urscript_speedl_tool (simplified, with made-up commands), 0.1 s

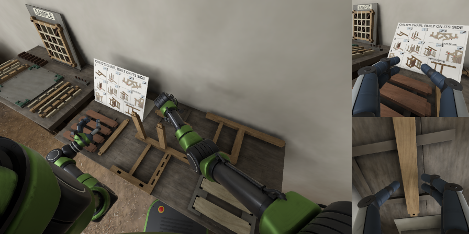R -26 785 548, 0 100 0, -50 0 -87, 44, tips 0 -31 145, 12 30 147, -12 30 147. L -470 696 455, 10 0 100, 100 0 -10, 43, tips 0 31 145, 12 -30 147, -12 -30 147. Base. Head 8 55. Camera 1630, 0 82 57, 100 0 0

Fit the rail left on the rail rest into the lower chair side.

right: speedl(in_tool([0.002, -0.001, 0.039, 0.00, 0.00, 0.00]), a=5)
right: rq_move(184)
right: set_thumb([0.000, 0.018, 0.000])
right: set_index([0.000, 0.000, 0.000])
right: set_middle([0.000, 0.000, 0.000])
left: speedl(in_tool([0.000, 0.000, 0.000, 0.00, 0.00, 0.00]), a=5)
left: rq_move(167)
left: set_thumb([0.000, 0.000, 0.000])
left: set_index([0.000, 0.000, 0.000])
left: set_middle([0.000, 0.000, 0.000])
set_base([0.000, 0.000, 0.00])
set_head([0.00, 0.00])
